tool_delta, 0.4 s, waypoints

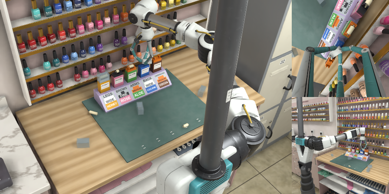R 25 1047 1379, -2 100 4, -55 -5 83, 15, tips 0 -20 197, 9 5 195, -11 5 196. Base. Camera 1192, 2 68 73, 100 -4 0

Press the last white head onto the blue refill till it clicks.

R500499517502500501502t500534486i488485493m517474486 B500500500
